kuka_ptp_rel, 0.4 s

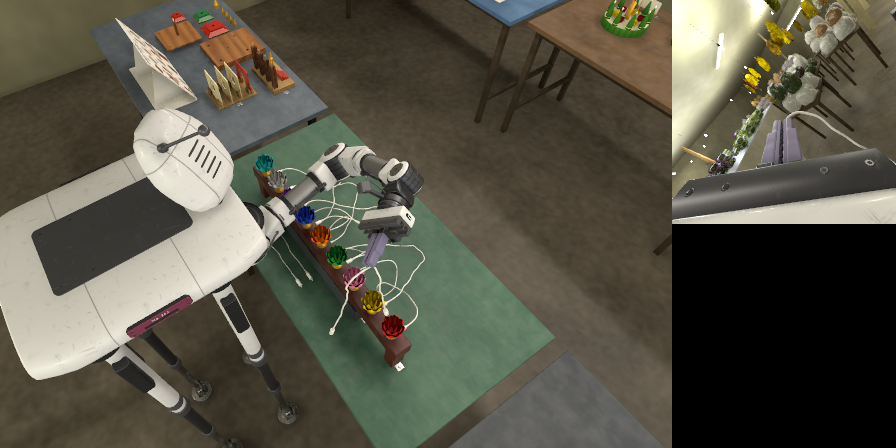R joints -11 98 52 103 10 58 85, 380 -369 1435, -85 -52 -5, -37 68 -63, 2. Torso joints 680. Base. Camera 63 -723 2248, 32 47 -82, 81 -58 -2

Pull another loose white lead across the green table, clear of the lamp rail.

PTP_REL {A1 1.82, A2 2.19, A3 3.60, A4 -9.94, A5 -0.11, A6 -5.64, A7 -4.93}
GRIP(0.0)
SET_torso({t1 1.3})
